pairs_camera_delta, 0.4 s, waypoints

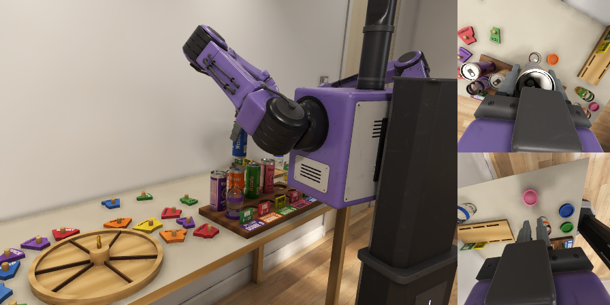R 401 -44 1424, -3 97 25, 69 20 -69, 15. L 38 -60 1197, -35 83 43, 56 -19 81, 57. Base. Camera 466, 4 -97 -25

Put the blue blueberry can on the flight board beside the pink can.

R: position x=+0 y=+0 z=+0 | L: position x=+151 y=-13 z=+53 rotation rx=-0.4 ry=+10.6 rz=+2.3 grip=-6
